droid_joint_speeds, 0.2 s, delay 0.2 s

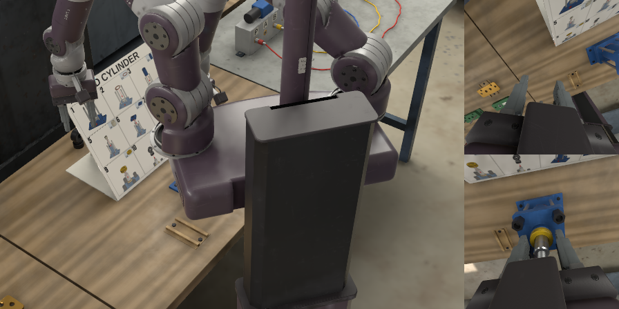R joints -49 49 4 109 0 19 9, 311 104 186, -1 -1 -100, 63 -77 0, 48. L joints 45 2 32 120 1 26 -46, 257 384 303, 0 0 -100, -1 -100 0, 46. Torso joints 881. Base. Camera -1012 384 1321, 71 -20 -67, -27 -96 0

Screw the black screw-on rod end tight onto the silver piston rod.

[0.04, -0.44, -0.09, 0.22, -0.01, 0.31, 0.01, 0.49, -0.39, 0.41, -0.13, -0.52, -0.01, 0.24, -0.07, 0.51, -0.001, 0.000, 0.000, 0.00]
